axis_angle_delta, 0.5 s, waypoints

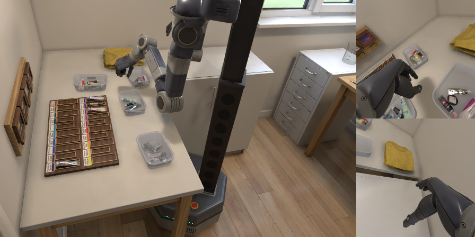R 252 -461 153, 0 0 -100, 100 0 0, 96, tips 15 -12 123, 21 106 124, 4 106 125, -13 107 122, -28 104 102. L 407 2 92, 6 -20 -98, -96 -27 0, 9, tips 15 -30 124, 15 -64 125, 6 -43 74, -10 -40 66, -22 -39 59. Base. Camera -73 1126 804, 13 -77 -63, -97 -23 9

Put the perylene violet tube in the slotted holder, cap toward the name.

right position: 0.0 0.0 0.0; thumb: 0.0 0.0 0.0
left position: -1.5 -11.9 -2.3; rotation: 0.00 0.00 -1.00 23.7; gripper: 0.9; thumb: -0.1 0.0 0.0; index: 0.0 0.0 0.0; middle: 0.0 0.0 0.0; ring: 0.0 0.0 0.0; little: 0.0 0.0 0.1
base: 0.0 0.0 0.0
